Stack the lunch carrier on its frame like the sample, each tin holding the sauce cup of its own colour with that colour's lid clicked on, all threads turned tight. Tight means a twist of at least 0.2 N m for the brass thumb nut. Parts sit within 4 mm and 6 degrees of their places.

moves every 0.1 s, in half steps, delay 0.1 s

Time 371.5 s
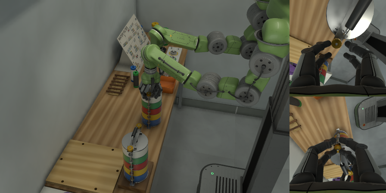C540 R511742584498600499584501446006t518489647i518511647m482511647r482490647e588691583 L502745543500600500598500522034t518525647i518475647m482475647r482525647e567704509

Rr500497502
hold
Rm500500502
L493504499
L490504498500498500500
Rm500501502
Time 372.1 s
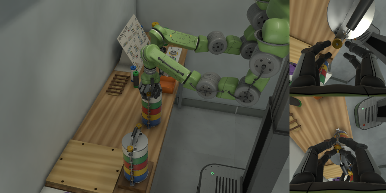C540 R511741584498600499584501446006t518489647i518511647m482510647r482489647e588691583 L502745543500600500597500523034t518525647i518475647m482475647r482525647e566704509

L494502500500498500500
hold
hold
Rm500501502 Lt500494500i500506500m500506500r500494500
L495504498499502498500t500489500i500511500r500489500
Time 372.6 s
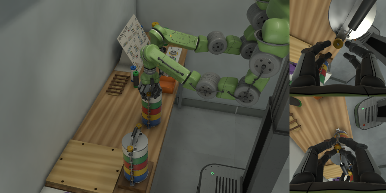C540 R511742584498600499584501446006t518489647i518511647m482511647r482489647e588691583 L501745543499600500597501524034t518525647i518475647m482475647r482525647e566704509

L495504498499504498500t500494500i500506500m500506500r500495500
Rr500496502 Lt500499500i500506500m500506500r500495500
L494502500500504500500t500493497i500508497m500507497r500494497
Lt500484493i500520491m500518492r500482492
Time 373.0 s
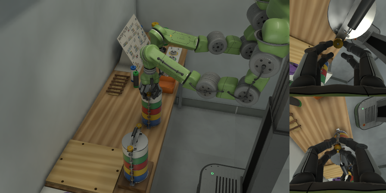C540 R511742584498600499584501446006t518489647i518511647m482511646r482489646e588691583 L501745543500600500598500522021t518519647i518482647m482483647r482517647e566704509

L494502500500506500500t500477489i500530484m500526486r500473486
Rm500502503 L494502500500512500500t500476488i500532483m500523487r500477487
L489500500500540500500t500476489m500518490r500482490
L485500500499568498500
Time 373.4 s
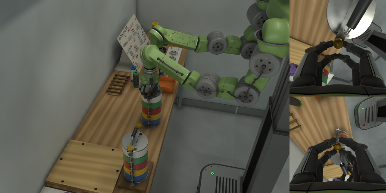C540 R511742584498600499584501446006t518489647i518511647m482511646r482489646e588691583 L501745543500600500599500512018t519517646i518483646m482494642r482505641e566703509

L482500503499582498500i500532483
L483500505502584499500
L483500507502584499500
Rr500496503 L486500508500580500500
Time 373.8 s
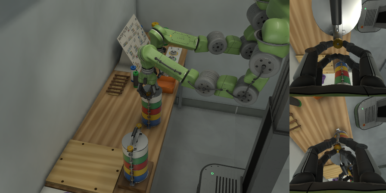C540 R511742584498600499584501446006t518489647i518511647m482511646r482489646e588691583 L498745543500600500589500454018t519517646i518483646m482494642r482505641e564700510

L490500506500550500500
Rm500503503 L494500502500520500500
Lt499477490i501531484m500517491r500483491
hold
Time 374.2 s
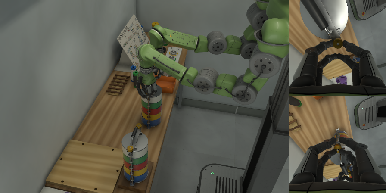C540 R511742584498600499584501446006t518489647i518511647m482511646r482490646e588691583 L497745544500600499571500429018t519517646i518483646m482494642r482505641e563698510

Rr500495503 Lt499483493i501524489m500513494r500487494
Lt500494498i500509497m500505498r500496498
L496502500499502498500t500501500i500499500m500500499r500501500
L496502500499504498500i500499500m500499500
Rr500494503 L497502499500498500500t500501500i500499500m500499500r500501500
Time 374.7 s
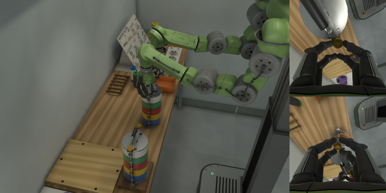C540 R511742584498600499584501446006t518489647i518511647m482511646r482490646e588691583 L497745544500600499570499429022t520519647i518481647m482492642r482506642e563698510

L501502497500464500500t500502500i500499500m500498500r500502500
L505504496502428499500t500506499i500495499m500492501r500508501
Rm500503504 L508504494501412497500t499505500m500489503r500512503
L509504496499408498500t499503500m500489503r500512503
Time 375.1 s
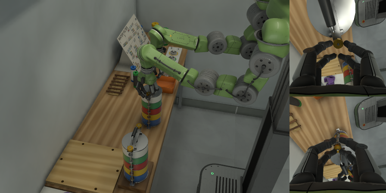C540 R511742584498600499584501446006t518489647i518511647m482511646r482489646e588691583 L499745543501600500594500466031t519524646i518477646m482486644r482513643e564701510

Rr500494503 L508502499500410500500t499500500i500499500m500492503r500509503
L507502501500416500500m500495502r500506502
L503504501499446498500m500497501
Lm500498500
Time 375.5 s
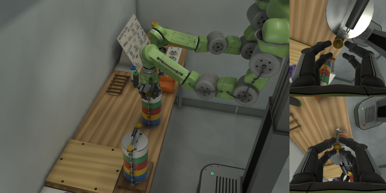C540 R511742584498600499584501446006t518489647i518511647m482510646r482489647e588691583 L501745543501600500598500522032t519524647i518476646m482478647r482522646e565705509

Lr500501500
Rm500505503 Lr500501500
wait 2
L496504500500500500500
Rm500505504
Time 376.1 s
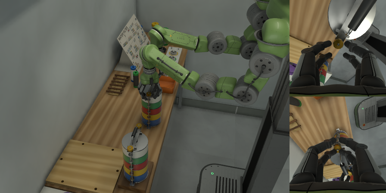C540 R511742584498600499584501446006t518489647i518511647m482511646r482489646e588691583 L501745543501600500597499523032t519524646i518476646m482476646r482524647e565705509

hold
hold
L496502500500502500500t500495500i500505500m500504500r500495500
Lt500490500i500509500
Rr500493504 L495502498500502500500t500495500i500504500m500504500r500495500
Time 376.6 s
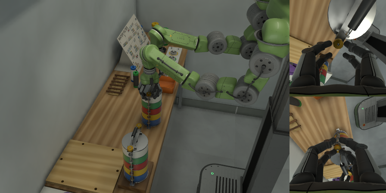C540 R511742584498600499584501446006t518489647i518511647m482511646r482489646e588691583 L501745543500600500598500522023t519520647i518480646m482479646r482520647e565705509

L495502498500504500500t500501500i500504500m500504500r500495500
L494502500500504500500i500499500m500504500r500495500
L494502500499504498500m500504500
L494502500499506498500t500494498i500507498m500505498r500494498
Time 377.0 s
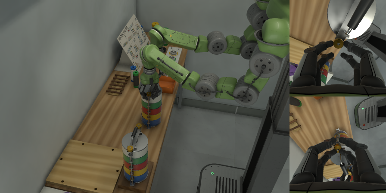C540 R511742584498600499584501446006t518489647i518511647m482511646r482490647e588691583 L501745543500600500598500519024t519521647i518481647m482483646r482515647e565705509

Rm500506504 L494502500500512500500t500485495i500520493m500516493r500483493
L489502500500540500500t500477491i500530486m500526487r500474486
L485502500502568499500t500476489i500531484m500523487r500477486
L484502502500582500500t500476489i500532483m500520489r500480488
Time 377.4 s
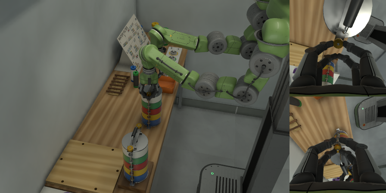C540 R511742584498600499584501446006t518489647i518511647m482511647r482490647e588691583 L500745543501600500600499490018t520518646i518484646m482494642r482504642e565704509

Rr500492503 L483502505500584500500i500532484m500519490r500481489
L483502507500584500500
L485502506500578500500t498477490i500531484r500482490
L489502505500550500500
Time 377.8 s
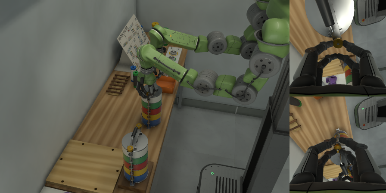C540 R511742584498600499584501446006t518489647i518511647m482511646r482489646e588691583 L497745544500600500576500435018t520517646i518483646m482494642r482504642e563700510

Lt498479490i501530485m500517491r500483490
L496502500502504499500t498479491i501529486r500483491
Rm500507504 Lt499480491i501529486m500516492r500484491
Li501528486m500515492
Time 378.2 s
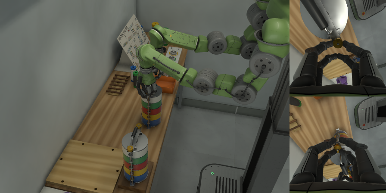C540 R511742584498600498584501446006t518489647i518511647m482511646r482489646e588691583 L497745544500600500571500429018t520517646i518483646m482494642r482505642e563700510

Lt499485494i501522491m500512495r500488494
L496502502500502500500t499495498i500508497m500504498r500496498
Lt500501500i500499500m500500499r500501500
Rr500492504 L496502500500504500500t500501500i500499500m500499500r500501500
L496502500500498500500t500501500i500499500m500499500r500501500e500494500
L501502497499464498500t500502500i500499500m500498500r500502500e506498498
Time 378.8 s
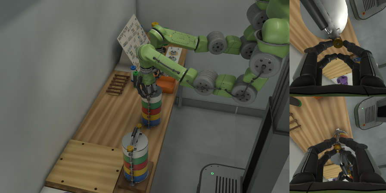C540 R511742584498600499584501446006t518489647i518511647m482511646r482489646e588691583 L497745544500600500570500429023t520520647i518481647m482492643r482507643e563700510

Rm500508504 L505504496499428498500t499505500i500495500m500492501r500508501
Rr500491504 L507504495500412500500t499505500m500489503r500513503
L507502497500410500500t499502500m500489503r500513503
L510504498500410500500m500492502r500509502
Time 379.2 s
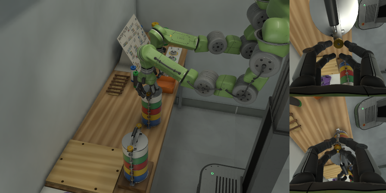C540 R511742584498600499584501446006t518489647i518511647m482511646r482490646e588691583 L499745543500600500596500473032t519525647i518477647m482484645r482516645e564703509

L509504501500416500500m500495501r500505501
Rr500490504 L504502500499448498500m500496501r500503501
L498502501499482498500
hold
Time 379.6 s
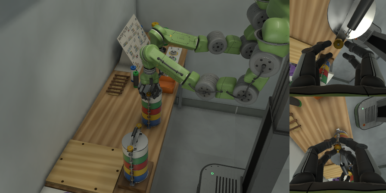C540 R511742584498600499584501446006t518489647i518511647m482511646r482490646e588691583 L501745543500600500598500522032t519524647i518476647m482477646r482523647e565706509

hold
L497502497t500497500i500503500m500502500r500497500
L497502497500502500500t500494500i500506500m500505500r500495500
Rr500489504 L497504497500504500500r500494500
L496504500t500495500i500506500m500505500r500494500
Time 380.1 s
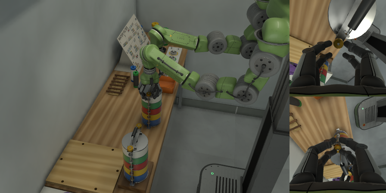C540 R511742584498600499584501446006t518489647i518511647m482511646r482490646e588691583 L501745543500600500598500521025t519520647i518480647m482479646r482520647e566706509

L494502500500504500500t500500499i500505500m500505500r500495500
L494502500500504500500i500501499m500505500
L496502500502506499500t500489496i500512495m500510496r500489495
Rm500508505r500489504 L494502500501512497500t500480493i500523489m500520490r500478489
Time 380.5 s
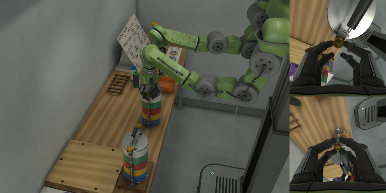C540 R511742584498600499584501446006t518489647i518511647m482511646r482489646e588691583 L501745543500600500598500518022t519520646i518483647m482485646r482514647e566706509

L489502500499540498500t500475489i500532483m500526485r500472484
L485502500500568500500m500519489r500480488
Rr500489504 L482502503500582500500i500532483r500482489
L483502505500584500500m500519490r500482490e494476502
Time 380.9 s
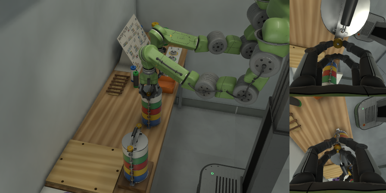C540 R511742584498600499584501446006t518489647i518511647m482510646r482489646e588691583 L499745543500600500598500482018t520517646i518483646m482493642r482504642e564703509

L483502507500584500500
Rm500509505 L486502508500578500500
L492502506500550500500
L494502502
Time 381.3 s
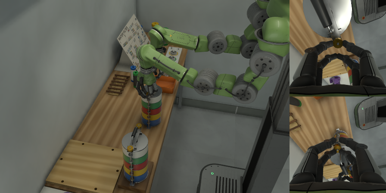C540 R511742584498600499584501446006t518489647i518511647m482510646r482489646e588690583 L497745544500600500573500432019t521517646i518483646m482494642r482504642e563699510

Rm500510505 Lt497478490i501532484m500518490r500482490
L496502500500502500500
Lt498483493i501525489m500514493r500487493
L496502502500504500500t500494498i500509497m500505498r500495498
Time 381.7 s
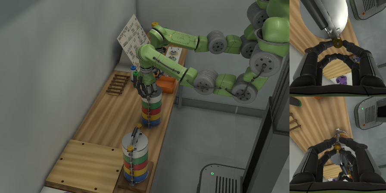C540 R511742584498600499584501446006t518489647i518511647m482510646r482489646e588690583 L497745544500600500571500430019t520518646i518483646m482494642r482504642e563699510

Lt501500500i500500499m500499500r500501500
L496504502502504499500t500501500i500499500m500499500r500501500
Rm500511505 L498504501501498497500t500501500i500499500m500499500r500501500
L501502497499462498500t500502500i500499500m500498500r500502500
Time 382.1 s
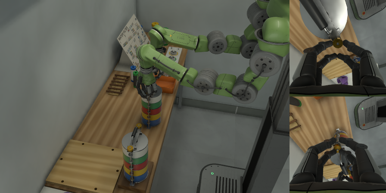C540 R511742584498600499584501446006t518489647i518511647m482510646r482489646e588690583 L497745544500600500571500429024t521520647i518480647m482491643r482506643e563699510

L505502496500424500500t500506500i500496500m500492501r500508501
L508504494500406500500t499505499m500489502r500513502
L509504496499410498500t498502500m500489503r500513503
L504504498499444498500m500492502r500510502
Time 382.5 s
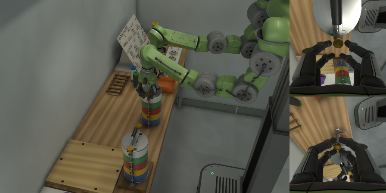C540 R511742584498600499584501446006t518489647i518511647m482510646r482489646e588690583 L499745543500600500599500484033t520525646i518476647m482481645r482517645e565704509

Lr500506502
Rm500512505 L494502500500498500500m500497501
Lr500502501
L496502502t499497500i500504500m500501501r500498501
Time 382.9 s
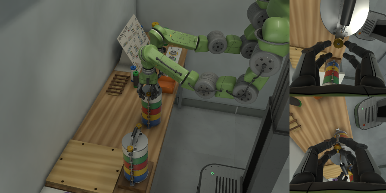C540 R511742584498600499584501446006t518489647i518511647m482511646r482489646e588690583 L500745543500600500600500493032t519524647i518476647m482477646r482523647e565704509

Lt499495500i500506500m500504500r500495500
L496502502500504500500t500495500m500505500
Rm500512505 Li500506500m500505500r500494500
L494502500500504500500t500500499i500505500m500505500r500495500
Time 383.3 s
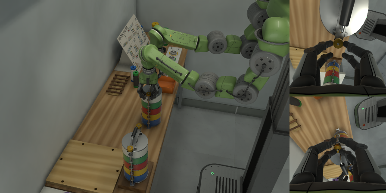C540 R511742584498600499584501446006t518489647i518511647m482511646r482489646e588690583 L500745543500600500600500491024t518520647i518481647m482481647r482518647e565704509

Lt500498499i500502499m500501500r500499500
L496504500499504498500t500489496i500514494m500511495r500489495
Rr500488505 L496504502499506498500t500480492i500525488m500522489r500478489
Rm500512505 L494502502500510500500t500476489i500532483m500528485r500472484
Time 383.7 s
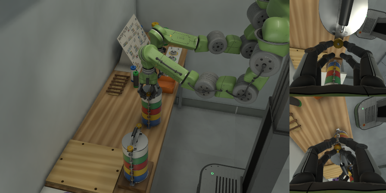C540 R511742584498600499584501446006t518489647i518511647m482511646r482489646e588690583 L500745543500600500599500488020t518519646i518483646m482493642r482506642e565704509

L492502501500528500500m500519490r500481490
Rm500512505 L488502503500548500500t500477490i500532484e496482500
L486502504500556500500r500482490
L487502505500556500500
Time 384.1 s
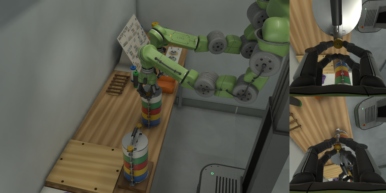C540 R511742584498600499584501446006t518489647i518511647m482511646r482490646e588690583 L498745543500600500591500458018t519518646i518484646m482494642r482505642e564701510

Rr500487505 L487500505500556500500
L489502505500554500500
L493502503502534499500
L494502502
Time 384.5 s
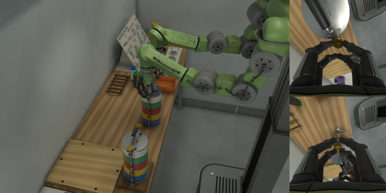C540 R511742584498600499584501446006t518489647i518511647m482511646r482490646e588690583 L497745544500600500571500430019t520518646i518483646m482494642r482505642e563699510

Rr500486505
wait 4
Rr500485505 L496502502i501532483
Rm500512506 Li501532483
Li502532483
Li502532483
L496502502499504498500i502532483
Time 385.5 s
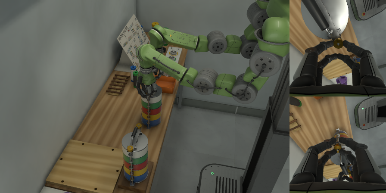C540 R511742584498600499584501446006t518489647i518511647m482511647r482489647e588690583 L497745544500600500571500430019t520518646i518483646m482494642r482505642e563699510

Lt499488496i501517494m500509496r500491496
L496502502500504500500t500501500i500501500m500501500r500499500
L497502499500504500500i500499500m500499500r500501500
L496502500500504500500t500501500i500499500m500499500r500501500
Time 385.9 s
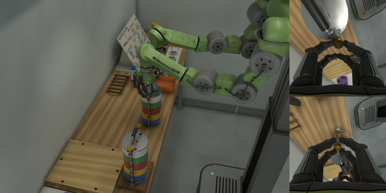C540 R511742584498600498584501446006t518489647i518511647m482511647r482489647e588690583 L497745545500600500570500429023t520520647i518481647m482493642r482506643e563699510

R503532501 L496500500t500502499i500499499m500498499r500502499
R503518501m500514505r500485504 L496492500500500500500t500503500i500498500m500498500r500502500
R503504501m500514505r500485504 L496482500499496498500t499505500i500495499m500490502r500511502
R503494501 L498472501t499503500m500488503r500513503
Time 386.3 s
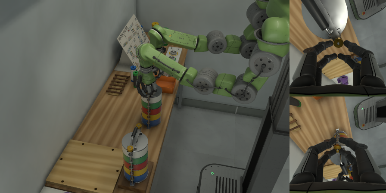C540 R511741584500600499584500446006t518489647i518511647m482512648r482482649e587690583 L496743544500600500570500429029t520523646i518479647m482489643r482510643e563698510

R508476503r500498501 L503460497500496500500t499501500i500497500m500489503r500512503
R515456511r500510497 L508448484t499499500m500493502r500508502
R526452532m500494497r500512496 L508452458m500496501
R540468561m500489496r500509497e519500525 L506470426m500497501
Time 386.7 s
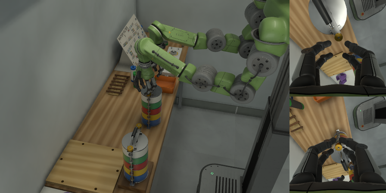C540 R513734588500600500584500446006t518489647i518511647m482522651r482485648e589686584 L496734540500600500572500430033t519524646i518476647m482478646r482522646e563693508

R549486588m500490496e526516532 L501488398
R552498604e527522539 L499496382
R547502597m500497499e523520534 L499500392
R538502575e515518526 L500502416
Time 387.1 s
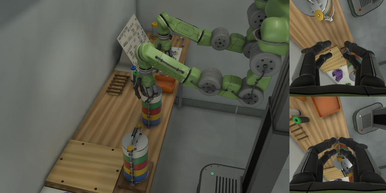C540 R523732608500600500584500446006t518489647i518511647m482512647r482489647e596690591 L496732517500600501572501430032t519524646i518476647m482476646r482523646e567692498

R525500544500500500500 L501502450
R512500519 L502500478
L502500495r500501501
hold
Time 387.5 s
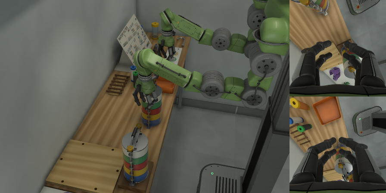C540 R526732614500600499584500446006t518489647i518511647m482511647r482489647e598691593 L496732511500600500572500430032t519524646i518476647m482476646r482523646e568692495

hold
hold
hold
R504498498 L506498498
R506498498 L508496499
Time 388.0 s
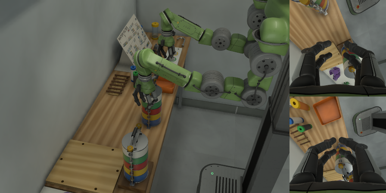C540 R526732614500600500584500446006t518489647i518511647m482511647r482489647e598691593 L496732511500600500572500430032t519524646i518476647m482476646r482524647e568692495

L508496499
hold
hold
hold
R490500480500546500500t500497500i500504500m500504500r500497500 L504500520500542500500t500497500i500504500m500503500r500495500
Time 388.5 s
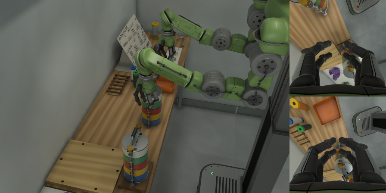C540 R527732614500600500584500446006t518489647i518511647m482511647r482489647e598691593 L496732511500600500572500430032t519524646i518476647m482476646r482524647e568692495

R478500462500592500500t500491500i500509500m500509500r500491500 L506502541500584500500t500491500i500510500m500509500r500490500e502480516
R475502454500608500500t500487500i500513500m500514500r500487500e475506487 L507504549500600500500t500489500i500512500m500511500r500488500
R475504454500608500500i500511500m500511500e479494487 L508504551501600502500t500498500i500504499m500503500r500495499
R475506456500608500500e479496485 L509506548501598502500t500491496i500514494m500514495r500485494
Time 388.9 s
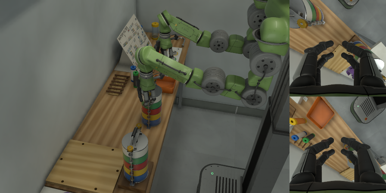C540 R522733606500600500535500406026t518478647i518521647m482521647r482479647e594692590 L497732519501600500520500402014t519515646i518485647m482485646r482515647e569688499

R475508456500610500500e479504485 L511510547500598500500t500496500i500504500m500504500r500497500e498498520
R475508456501610502500e474512485 L509510548500600500500t500495499i500507498m500507498r500493498
R475512454500610500500 L507510549500600500500t500490496i500515493m500515493r500485493
R473512455500610500500e470516486 L507512549500598500500t500501501i500499501m500499501r500501501
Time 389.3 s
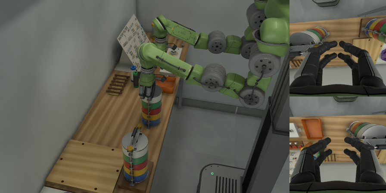C540 R516735597500600500456500410034t518475647i518525647m482525647r482475647e588695587 L499735530500600499448500415000t519509645i518493644m482492644r482507644e569687503

R473514455501610502500 L507516549503600501500t500496498i500506498m500507497r500493497
R475516456499608503500e474518485 L509518548503600501500t500503502i500494503m500496502r500505502
R479518459499602503500 L508518544501592502500m500496502r500505502
R489520474498564501500 L507518527500558500500
